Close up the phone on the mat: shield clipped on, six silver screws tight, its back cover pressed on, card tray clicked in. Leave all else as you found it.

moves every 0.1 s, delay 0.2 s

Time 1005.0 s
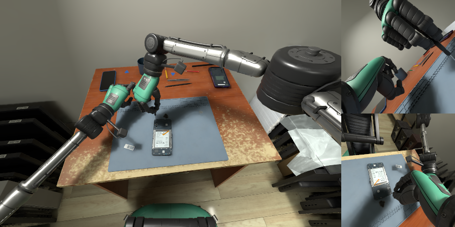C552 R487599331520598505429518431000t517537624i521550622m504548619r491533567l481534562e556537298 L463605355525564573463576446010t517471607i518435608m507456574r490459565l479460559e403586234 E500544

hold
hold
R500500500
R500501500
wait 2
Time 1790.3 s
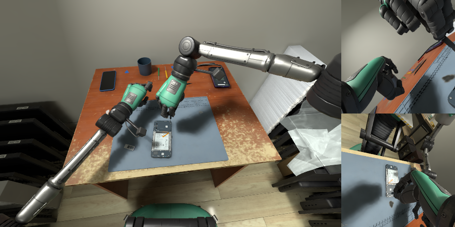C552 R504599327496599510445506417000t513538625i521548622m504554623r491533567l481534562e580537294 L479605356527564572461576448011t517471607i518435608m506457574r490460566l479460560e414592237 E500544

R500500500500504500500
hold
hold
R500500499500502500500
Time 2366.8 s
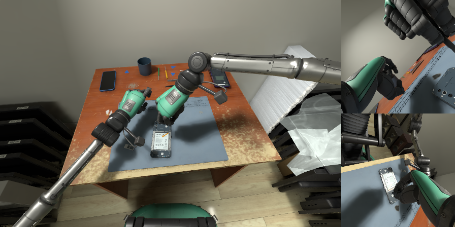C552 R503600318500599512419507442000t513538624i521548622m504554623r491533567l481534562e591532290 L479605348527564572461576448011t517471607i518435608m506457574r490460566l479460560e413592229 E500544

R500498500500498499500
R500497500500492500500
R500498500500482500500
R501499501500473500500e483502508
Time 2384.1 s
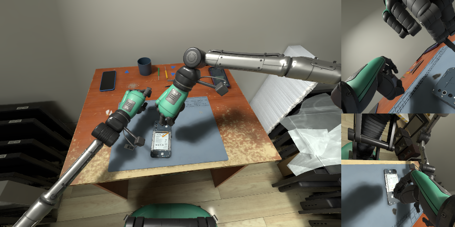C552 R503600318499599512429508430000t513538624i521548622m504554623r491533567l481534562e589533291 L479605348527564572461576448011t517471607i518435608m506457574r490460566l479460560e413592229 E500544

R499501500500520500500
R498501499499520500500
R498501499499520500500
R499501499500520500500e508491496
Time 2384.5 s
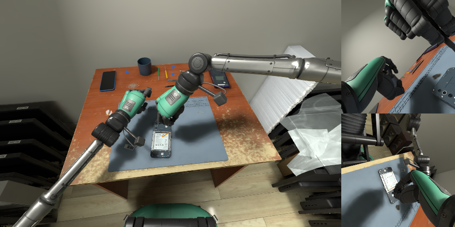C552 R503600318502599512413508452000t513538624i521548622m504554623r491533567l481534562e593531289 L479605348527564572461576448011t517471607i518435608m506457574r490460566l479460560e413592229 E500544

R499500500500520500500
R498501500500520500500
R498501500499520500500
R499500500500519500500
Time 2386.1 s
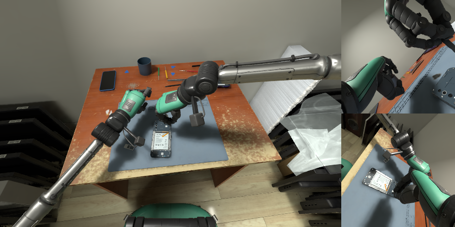C552 R501600318510599506403508523000t513538624i521548622m504554623r491533567l481534562e596522287 L479604348527564572461576448011t517471607i518435608m506457574r490460566l479460560e413592229 E500544

R500501501499518500500
R499501501500518500500e496499502
R499501501500518499500
R499500500500518499500
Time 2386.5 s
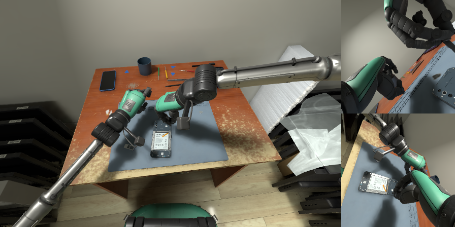C552 R501600318510599503410508543000t513538624i521548622m504554623r491533567l481534562e595522287 L479604348527564572461576448011t517471607i518435608m506457574r490460566l479460560e413592229 E500544

R499501500499518500500
R500501501500518500500
R500501501500518499500
R499501501500518499500
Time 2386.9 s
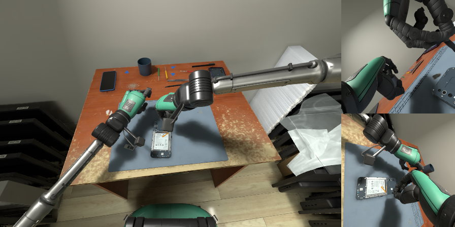C552 R500600318511599500426509566000t513538624i521548622m504554623r491533567l481534562e593523289 L479605348527564572461576448011t517471607i518435608m506457574r490460566l479460560e413592229 E500544

R499501501499518500500
R500501501499518500500e490501505
R500501501500515499500
R500501500500512499500
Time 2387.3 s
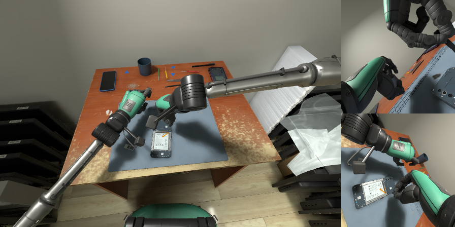C552 R500600318511599497442509581000t513538624i521548622m504554623r491533567l481534562e590525290 L479605348527564572461576448011t517471607i518435608m506457574r490460566l479460560e413592229 E500544

R500501500
hold
hold
hold
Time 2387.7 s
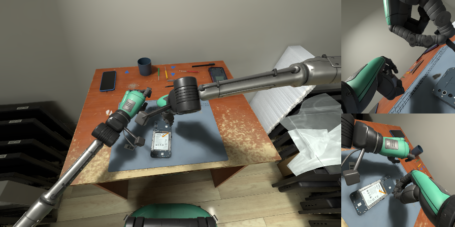C552 R500600319511599495454509588000t513538624i521548622m504554623r491533567l481534562e588525291 L479605348527564572461576448011t517471607i518435608m506457574r490460566l479460560e413592229 E500544

R500501500500505500500
R500501501500510500500
R500501501499514500500
R500501501499516499500
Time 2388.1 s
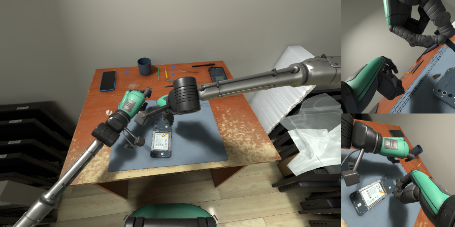C552 R500600319510599495458509590000t513538624i521548622m504554623r491533567l481534562e587525292 L479605348527564572461576448011t517471607i518435608m506457574r490460566l479460560e413592229 E500544

R500501501499518499500
R500501501500519499500e486501506
R501501501500519500500
R501501501499519499500
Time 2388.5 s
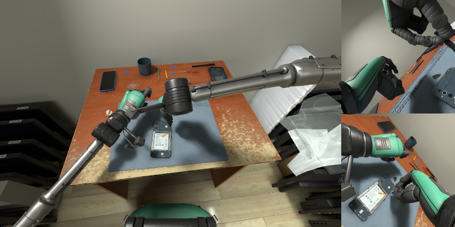C552 R500600319509599492479510597000t513538624i521548622m504554623r491533567l481534562e583527294 L479605348527564572461576448011t517471607i518435608m506457574r490460566l479460560e413592229 E500544

R500501501499519499500
R500501501499519499500
R500501500499518500500
R501501501499519500500
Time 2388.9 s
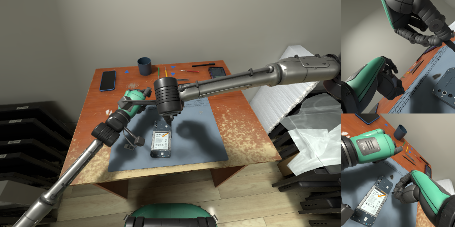C552 R500600320507599489506510599000t513538624i521548622m504554623r491533567l481534562e577528295 L479604348527564572461576448011t517471607i518435608m506457574r490460566l479460560e413592229 E500544

R501501500499519499500e487503503
R501501501499519499500
R501501501500518499500
R501501500499519500500
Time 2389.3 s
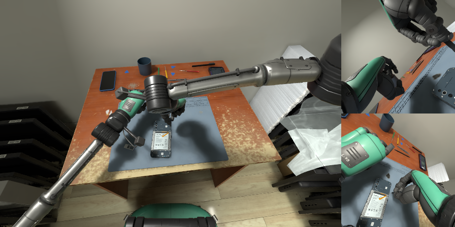C552 R500600320504599487531511594000t513538624i521548622m504554623r491533567l481534562e573530297 L479604348527564572461576448011t517471607i518435608m506457574r490460566l479460560e413592229 E500544

R501501500499519500500
R501501500499518499500
R501501500499515499500e490503502
R501501500499513499500
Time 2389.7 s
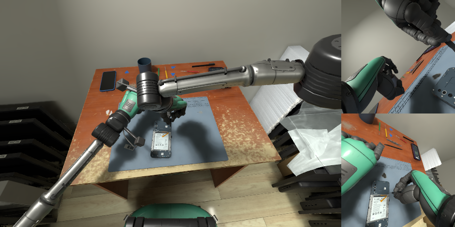C552 R501600321501599486554511583000t513538624i521548622m504554623r491533567l481534562e569533297 L479605348527564572461576448011t517471607i518435608m506457574r490460566l479460560e413592229 E500544

hold
R500501500500503500500
hold
hold
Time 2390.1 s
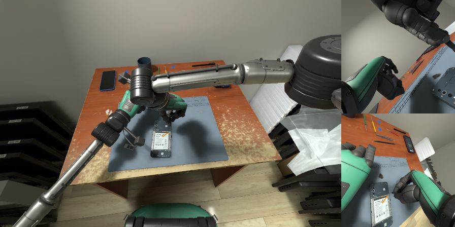C553 R501599321499599486566511574000t512538624i521548622m504554623r491533567l481534562e567533298 L479604348527564572461576448011t517471607i518435608m506457574r490460566l479460560e413592229 E500544

hold
R500500500
R500499500
R500498500500498500500
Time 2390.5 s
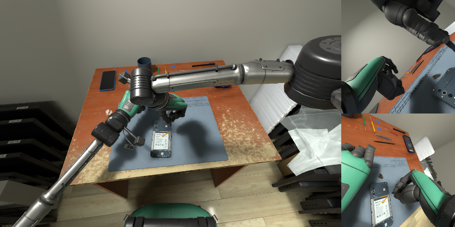C552 R501600321499599486566511574000t512538624i521548622m504554623r491533567l481534562e567533298 L479604348527564572461576448011t517471607i518435608m506457574r490460566l479460560e413592229 E500544

R499497499500492500500
R499498499500481500500
R499498498500470500500e517489497
R499499497501458500500
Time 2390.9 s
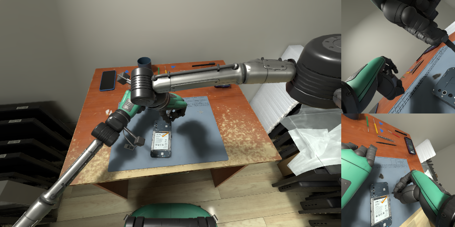C553 R500599320501599486557511581000t513538624i521548622m504554623r491533567l481534562e568532297 L479604348527564572461576448011t517471607i518435608m506457574r490460566l479460560e413592229 E500544

R498499496501449501500e533485492
R499500495501444501500e538488489
R499499496501442501500e538489487
R501499496501442501500e538491484
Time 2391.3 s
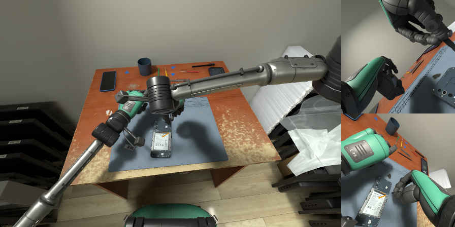C552 R500599319508599490496510599000t513538624i521548622m504554623r491533567l481534562e580527295 L479605348527564572461576448011t517471607i518435608m506457574r490460566l479460560e413592229 E500544

R502500495501443501500e533491484
R502499496501446501500e528490485
R502500497501449501500e516487490
R502499499500453501500
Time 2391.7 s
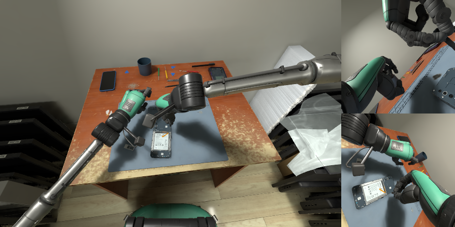C552 R500599317513599500426510567000t513538624i521548622m504554623r491533567l481534562e593523289 L479605348527564572461576448011t517471607i518435608m506457574r490460566l479460560e413592229 E500544

R502499500500457501500
R502499500500460502500
R503500500500458502500e503524500
R504500500500455501500e499534502
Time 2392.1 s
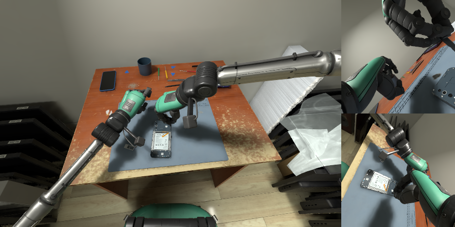C552 R501599317509599507401508513000t512538624i521548622m504554623r491533567l481534562e595521287 L479605348527564572461576448011t517471607i518435608m506457574r490460566l479460560e413592229 E500544

R504501500501451500500e490531506
R504500501501447501500e480521510
R503500501501443501500e471513514
R502499502501442501500
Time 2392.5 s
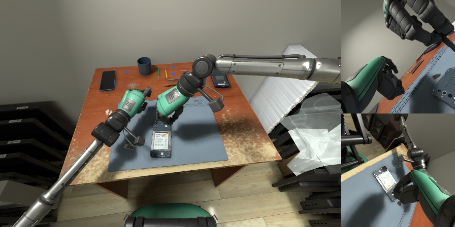C553 R503599318502599512414508449000t512538624i521548622m504554623r491533567l481534562e592532289 L479604348527564572461576448011t517471607i518435608m506457574r490460566l479460560e413592229 E500544

R502500503501445500500
R502500503501453500500e465500512
R501500502501466500500
R501500501
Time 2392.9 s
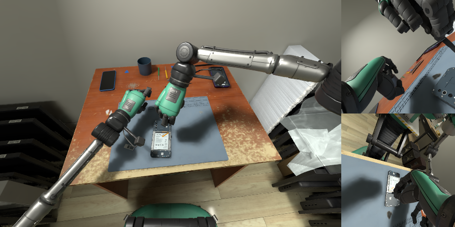C552 R503599319491599510471507405000t512538624i521548622m504554623r491533567l481534562e579535295 L479604348527564572461576448011t517471607i518435608m506457574r490460566l479460560e413592229 E500544

R501502500500499499500
R501501500500506499500
R500501499500507499500
hold
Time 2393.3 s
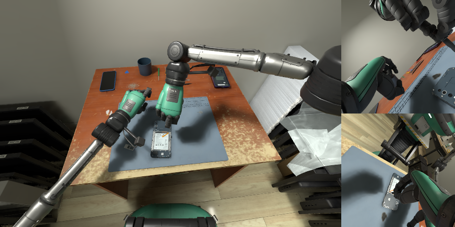C552 R504600319491599509481507402000t512538624i521548622m504554623r491533567l481534562e576535296 L479605348527564572461576448011t517471607i518435608m506457574r490460566l479460560e413592229 E500544

hold
hold
R500499500500502500500
R500499500500504500500
hold
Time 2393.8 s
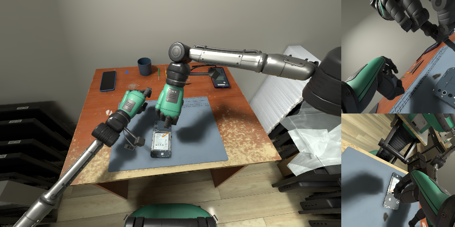C552 R503600319492599510477507403000t512538624i521548622m504554623r491533567l481534562e577535295 L479605348527564572461576448011t517471607i518435608m506457574r490460566l479460560e413592229 E500544

R500500500
hold
hold
R500500500500502500500
R500500500500503500500
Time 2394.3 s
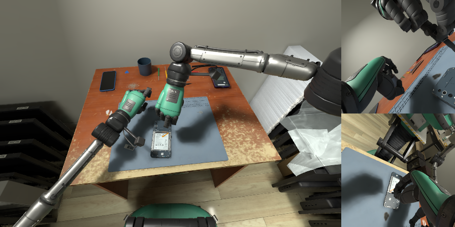C552 R503600319492599510475507404000t512538624i521548622m504554623r491533567l481534562e577535295 L479605348527564572461576448011t517471607i518435608m506457574r490460566l479460560e413592229 E500544

R500500500500503500500
hold
hold
R500499499500502500500
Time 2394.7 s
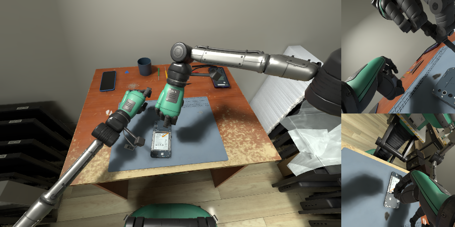C552 R503600319492599510471507404000t512538624i521548622m504554623r491533567l481534562e578535295 L479605348527564572461576448011t517471607i518435608m506457574r490460566l479460560e413592229 E500544

R500499499500504500500
hold
R500500500
hold
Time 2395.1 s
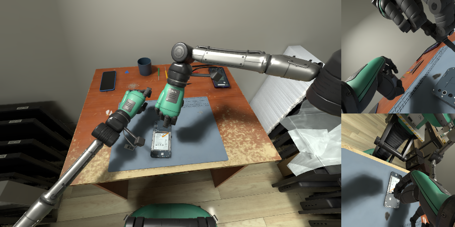C552 R503600319493599510468507406000t512538624i521548622m504554623r491533567l481534562e579535295 L479605348527564572461576448011t517471607i518435608m506457574r490460566l479460560e413592229 E500544

hold
hold
R500501500
hold
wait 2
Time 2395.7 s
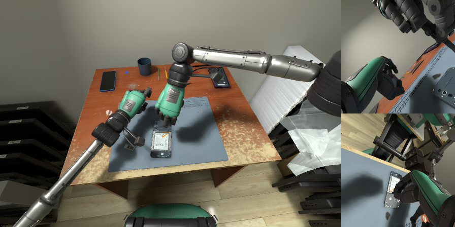C552 R503600319493599510468507406000t512538624i521548622m504554623r491533567l481534562e579535295 L479605348527564572461576448011t517471607i518435608m506457574r490460566l479460560e413592229 E500544

R500501500
R501501500
hold
R501501500
R500501500500503500500
R500501500500506500500
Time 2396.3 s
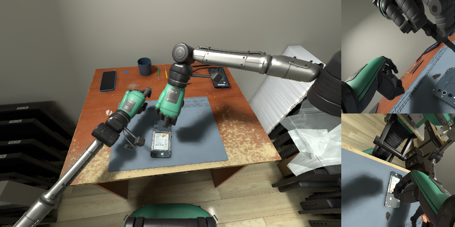C552 R503600319493599510468507406000t512538624i521548622m504554623r491533567l481534562e579536295 L479605348527564572461576448011t517471607i518435608m506457574r490460566l479460560e413592229 E500544

R500501499500510500500e508497498
R500501499500512500500
R500501499500513500500
R500501499500513500500
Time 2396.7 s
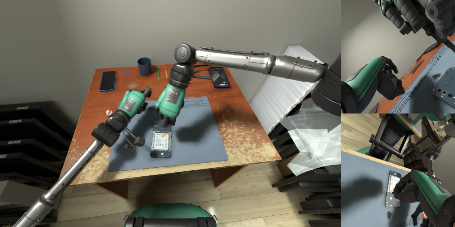C552 R503600319494599511457508410000t512538624i521548622m504554623r491533567l481534562e581535294 L479605348527564572461576448011t517471607i518435608m506457574r490460566l479460560e413592229 E500544

R500501499499514500500
R499501499499513500500
R499501500500511500500
R500500499500509500500
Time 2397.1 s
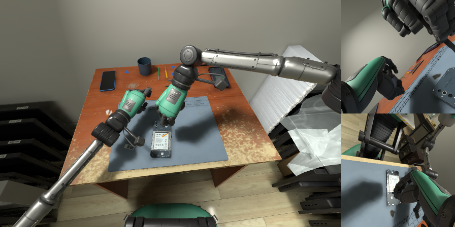C552 R503600318496599512441507419000t512538624i521548622m504554623r491533567l481534562e585535292 L479604348527564572461576448011t517471607i518435608m506457574r490460566l479460560e413592229 E500544

hold
hold
R500501500
hold
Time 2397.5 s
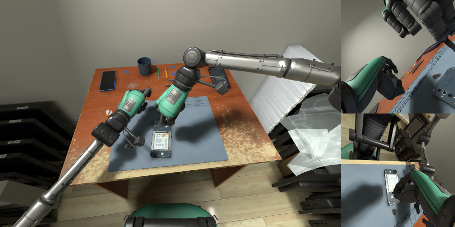C552 R503600318497599512435507424000t512538624i521548622m504554623r491533567l481534562e587535291 L479604348527564572461576448011t517471607i518435608m506457574r490460566l479460560e413592229 E500544

hold
R500501500500504499500
R500501500500508499500
R500501500500512500500e507496497
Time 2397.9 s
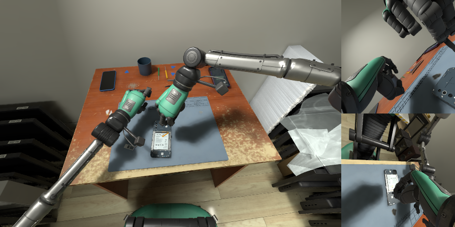C552 R503600318497599512434507425000t512538624i521548622m504554623r491533567l481534562e587535291 L479604348527564572461576448011t517471607i518435608m506457574r490460566l479460560e413592229 E500544

R499501500500515500500
R499501499499516500500
R499501499499515500500
R499501499500513500500
